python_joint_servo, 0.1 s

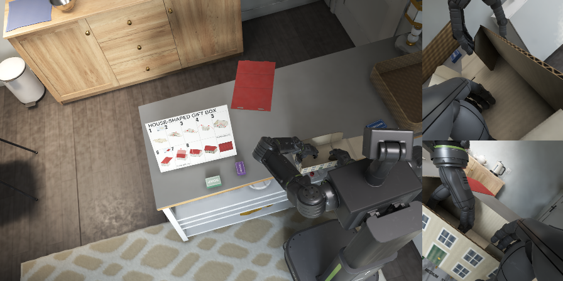R joints -26 14 -28 122 -34 -47 50, 355 -101 808, 30 9 -95, 95 -9 29, 52, tips 12 9 104, 18 79 105, 3 68 106, -10 67 102, -23 68 92. L joints 76 14 -133 76 -33 16 99, 435 -3 755, 1 0 -100, 7 100 0, 59, tips 12 -3 104, 18 -75 105, 3 -76 105, -11 -75 102, -23 -78 91. Torso joints 774. Base. Camera -323 552 2518, 51 -6 -86, -30 -95 -12
right.servo_j([-0.460, 0.238, -0.481, 2.135, -0.585, -0.829, 0.868])
right.gripper.move(0.052)
right.move_thumb(0.012, 0.009, 0.104)
right.move_index(0.018, 0.079, 0.105)
right.move_middle(0.003, 0.068, 0.106)
right.move_ring(-0.010, 0.067, 0.102)
right.move_little(-0.023, 0.068, 0.092)
left.servo_j([1.329, 0.238, -2.329, 1.327, -0.578, 0.273, 1.734])
left.gripper.move(0.059)
left.move_thumb(0.012, -0.003, 0.104)
left.move_index(0.018, -0.075, 0.105)
left.move_middle(0.003, -0.076, 0.105)
left.move_ring(-0.011, -0.075, 0.102)
left.move_little(-0.023, -0.078, 0.091)
torso.move(0.774)
base.move(0.000, 0.000, 0.000)

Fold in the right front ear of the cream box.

right.servo_j([-0.478, 0.301, -0.463, 2.249, -0.527, -0.847, 0.837])
right.gripper.move(0.053)
right.move_thumb(0.012, 0.010, 0.105)
right.move_middle(0.004, 0.068, 0.105)
right.move_ring(-0.010, 0.069, 0.102)
right.move_little(-0.023, 0.070, 0.091)
left.servo_j([1.324, 0.205, -2.357, 1.293, -0.576, 0.277, 1.756])
left.gripper.move(0.066)
left.move_thumb(0.012, -0.004, 0.104)
left.move_middle(0.001, -0.088, 0.107)
torso.move(0.773)
